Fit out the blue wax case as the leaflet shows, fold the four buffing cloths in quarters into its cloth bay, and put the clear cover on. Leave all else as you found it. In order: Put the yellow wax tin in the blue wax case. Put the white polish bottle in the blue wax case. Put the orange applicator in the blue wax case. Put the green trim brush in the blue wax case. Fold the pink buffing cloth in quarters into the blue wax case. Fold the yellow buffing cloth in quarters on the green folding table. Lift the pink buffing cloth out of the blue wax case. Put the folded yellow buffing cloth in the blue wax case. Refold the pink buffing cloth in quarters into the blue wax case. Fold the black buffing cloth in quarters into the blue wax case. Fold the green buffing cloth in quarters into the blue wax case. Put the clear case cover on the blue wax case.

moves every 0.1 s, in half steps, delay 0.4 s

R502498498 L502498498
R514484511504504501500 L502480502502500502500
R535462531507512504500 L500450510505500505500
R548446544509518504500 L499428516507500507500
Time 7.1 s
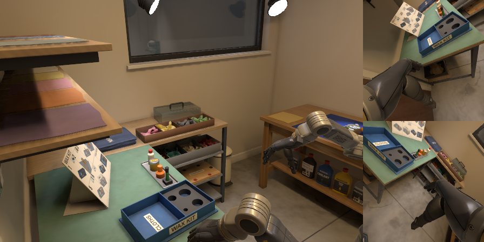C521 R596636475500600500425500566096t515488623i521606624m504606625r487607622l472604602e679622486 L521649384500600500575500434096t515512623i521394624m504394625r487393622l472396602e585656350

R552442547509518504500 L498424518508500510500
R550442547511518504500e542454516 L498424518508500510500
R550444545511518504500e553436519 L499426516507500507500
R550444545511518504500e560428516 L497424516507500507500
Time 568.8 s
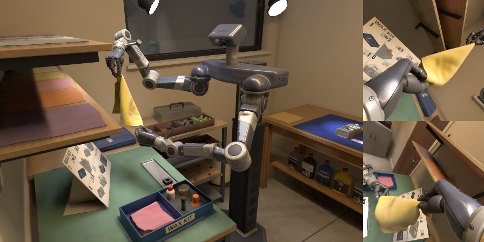C521 R418558572497597478485477404000t515539626i525550626m502549626r490543556l478542551e452577636 L447621548463498593592516536000t515462625i524451625m506450625r490457556l478458551e556622472

R507518505500510500500 L514490482474492499500
R509518508500512498500 L514490482472492499500
R509520508502512498500 L511488484472490499500
R507522507502512500500 L511488484472490499500
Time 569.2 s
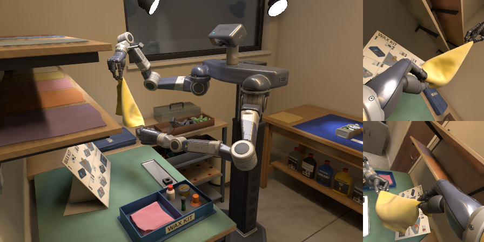C521 R419562573495598479480478405000t515539626i525550626m502549626r490543556l478542551e453581640 L449620544459514590590522538000t515462625i524451625m506450625r490457556l478458551e561619469

R509526508502512500500 L511488486469490500500
R509528508502514498500 L509486484467490500500
R509528508502514498500 L509486484467490500500
R509528508502514498500 L509484484467488500500
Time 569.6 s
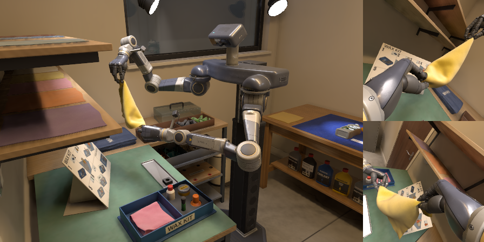C521 R420567575494598480471479407000t514539626i525550626m502549626r490543556l478542551e453586643 L451619540453533582588529539000t515462625i524451625m506450625r490457556l478458551e564619468

R511532508502514498500 L509484485466488497500
R511534508502516498500 L509484485466490497500
R509534508502516498500 L509484485465490499500
R509534508502516498500e511522516 L507484487465488499500
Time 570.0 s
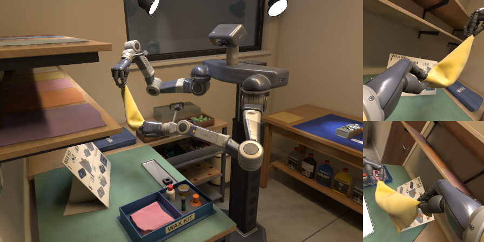C521 R421574577493598482460481410000t514539626i525550626m502549626r490543556l478542551e455592646 L453617535446554565584539537000t515461625i524451625m506451625r490457556l478458551e565618467

R509536506502516498500e511522516 L507484487467490500500
R509536508504516499500 L507484487468490498500
R509538508504514499500 L507482487468490498500
R509538506502514498500 L504482489470492498500
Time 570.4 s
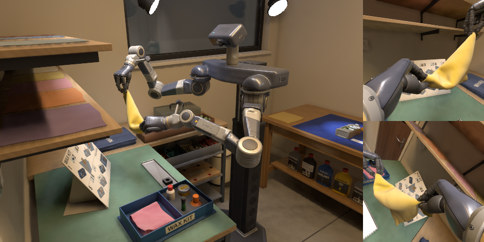C521 R422582579492599485449483416000t514539626i525550626m502549626r490543556l478542551e457597650 L454614531443569544582547533000t515461625i524451625m506451625r490457556l478458551e561612465

R509538506502514498500 L504486489470492496500
R507538505502514498500 L504486489472492497500
R507538504502514500500 L504486491474494497500
R505538503502514500500 L502486490474494495500e480454500
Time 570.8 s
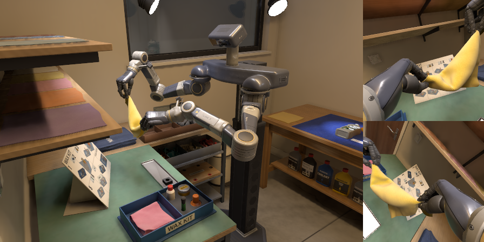C521 R423590580492599488441485421000t514539626i525550626m502549626r490543556l478542551e460603652 L454611528442577526581552528000t515461625i524451625m506451625r490457556l478458551e557604464

R505536503502512498500 L502486490477494493500e479448502
R506536501502510498500 L502486492479496494500
R504536501502510498500 L502488492481498494500
R504536499502510498500 L500488492485498493500
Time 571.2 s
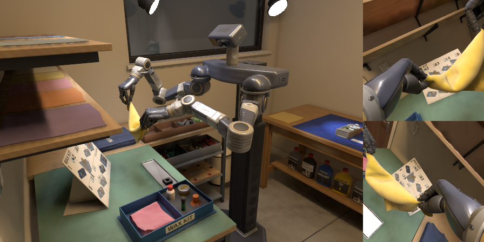C521 R424598581491599490433487427000t514539626i525550626m502550626r490543556l478542551e463609654 L454609525443582506581554521000t515461625i524451625m506451625r490457556l478458551e552594464

R507536497500508500500e514522503 L499488494487500491500
R507536495500506500500e515522505 L499488494489500492500
R509534494502506500500 L501490494491502492500
R510534490 L501490494494504491500
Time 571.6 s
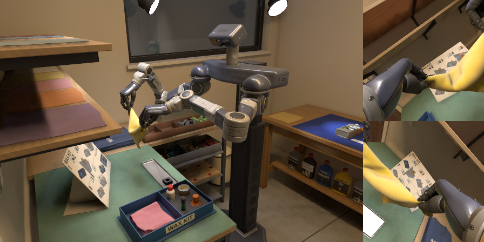C521 R425608581492599492427489433000t514539625i525550626m502550626r490543556l478542551e465615654 L454606522448585492584552515000t515461625i524451625m506451625r490457556l478458551e548586465

R513534486500504500500 L500488492496504489500
R513534486500504500500 L499488494496504489500
R515534485500504500500 L499490494498504489500
R518534483 L499490494500504488500
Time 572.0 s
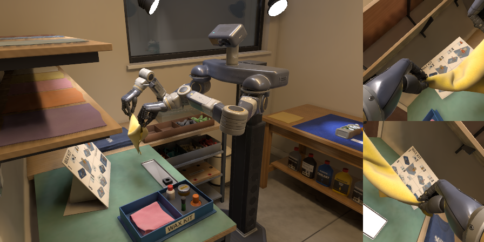C521 R426615580491599493424489436000t514539625i525550626m502550626r490543556l478542551e468620655 L454604521454588488587548510000t515461625i524451625m506451625r490457556l478458551e547580465

R518532481500502500500 L499488494500504488500
R518532481 L501490494502504488500e502482502
R518534479 L501492494502506488500e502484502
R519532477500502500500 L499490494502506488500e500490502
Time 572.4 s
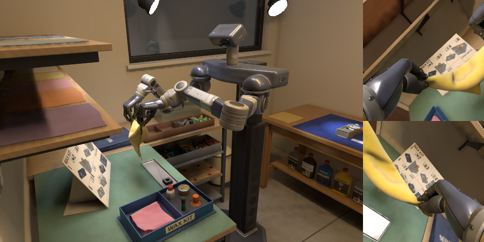C521 R428623577492599493423489438000t514539625i525550626m502550626r490543556l478542551e471625653 L453603519461591488591540507000t515461625i524451625m506451625r490457556l478458551e547576466

R519530477e512526482 L499490496504506489500e498492502
R520532480 L499490496504506489500
R521532478 L499490494504504489500
R519530477500502500500 L499492496504504489500
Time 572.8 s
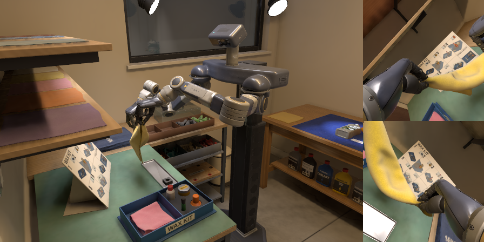C521 R432631572492599494422489439000t514539625i525550626m502550626r490543556l478542551e474630651 L453601518470595491595530504000t515461625i524451625m506451625r490457556l478458551e547573466

R519528477 L501492496504506489500
R519528477 L501492496504506491500
R519528475 L499492496504504491500
R519528475 L498492498502504490500
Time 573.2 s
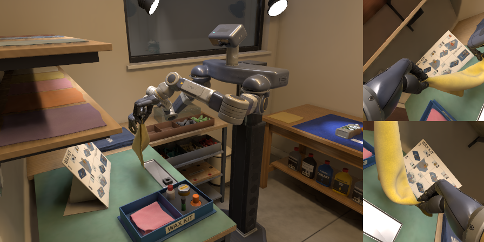C521 R436637567492599494421490439000t514539625i525550626m502550626r490543556l478542551e477636648 L452599517478597495597522501000t515461625i524451625m506451625r490457556l478458551e546571467

R517526477500502500500 L500494498502504490500
R516526479 L500494498502504490500
R516526479 L500492498502504490500
R516524479500502500500 L500492500502504492500
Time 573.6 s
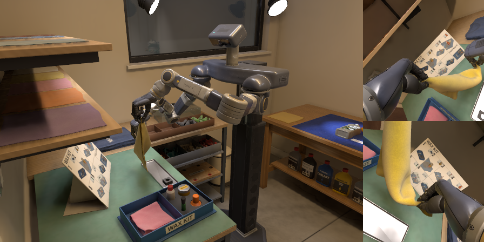C521 R440645561492599494421490440000t514539625i525550626m502550626r490543556l478542551e479639645 L452598516486599498599514498000t515461625i524451625m506451625r490457556l478458551e545571468

R516524479e502504490 L500494498502504492500
R513518484e499502494
Re499500496 L502498500
hold
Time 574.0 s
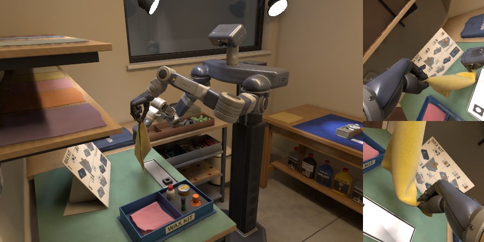C521 R443650557492599494420490441000t514539625i525550626m502550626r490543556l478542551e482642642 L452597516493600500600507495000t515461625i524451625m506451625r490457556l478458551e543570470

hold
hold
hold
hold
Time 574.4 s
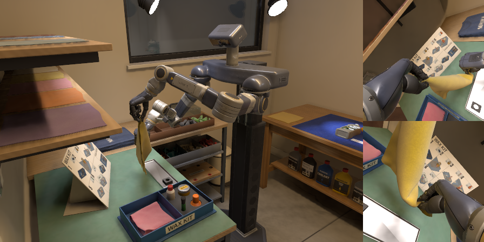C521 R444652555492599494420490441000t514539625i525550626m502550626r490543556l478542551e482643641 L452596516495600501600505494000t515461625i524451625m506451625r490457556l478458551e542570470

R500498502
hold
hold
hold
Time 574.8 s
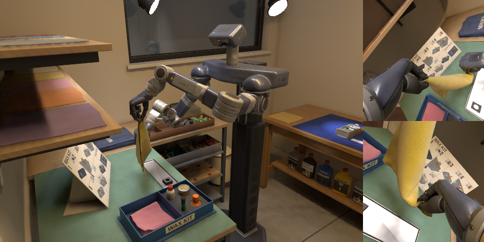C521 R444652555492599494420490441000t514539625i525550625m502550626r490543556l478542551e482643641 L452596516495600501600505494000t515461625i524451625m506451625r490457556l478458551e542570470

hold
hold
hold
R505504497
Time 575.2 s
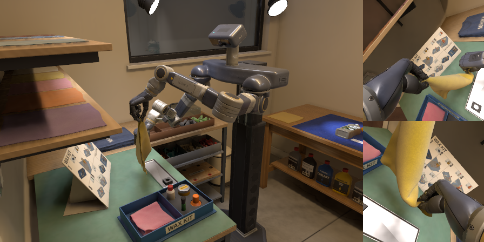C521 R443652555492599494420490441000t514539625i525550625m502550626r490543556l478542551e482643641 L452596516495600501600505494000t515461625i524451625m506451625r490457556l478458551e542570470

R505508493t503518493i497495498m504494496r500499501l501499501
R508510489t502498498i501512502m504508499r500498503l501498504
R508512489t501480500i500521501m503522500r501496506l500499505
R509514487t501477499i500525499m502522499r500498508l501498507
R509514487i499519498m501519499l500499505
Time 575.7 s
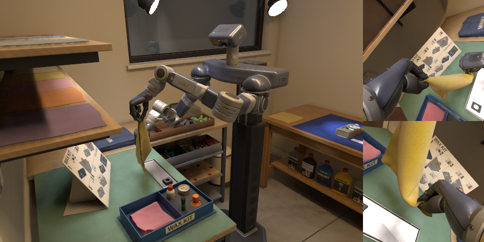C521 R444653554492599494420490441000t514539625i524550626m504551626r490543557l478541551e482643641 L452596516495600501600505494000t515461625i524451625m506451625r490457556l478458551e542570470

R508510489t500492499i499510498m501509500l501499503
R505506493r500500502l500500501
Rr500500501
hold
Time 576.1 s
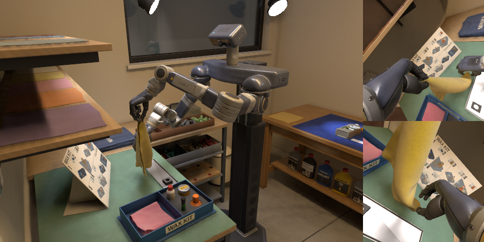C521 R445656551492599494420490441042t515517624i524575626m506575625r490540565l479539559e483644639 L452596516495600501600505494000t515461625i524451625m506451625r490457556l478458551e542570470

Rm500499500
hold
hold
hold
